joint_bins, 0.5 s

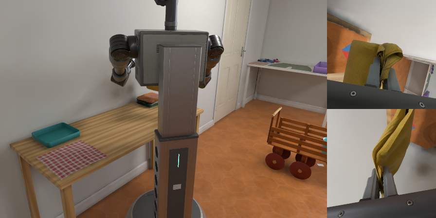R joints 42 15 -43 114 -68 -89 56, 604 -90 284, 86 5 -51, -45 55 -70, 9. L joints 49 0 -33 83 -50 -69 -44, 695 -20 283, 68 -30 -67, 45 -56 70, 8. Torso joints 840. Base. Camera -1192 377 692, 90 -25 -36, -26 -96 3

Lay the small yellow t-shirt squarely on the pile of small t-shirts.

200 158 25 96 186 174 169 17 153 124 106 72 165 167 104 10 128 128 128 128
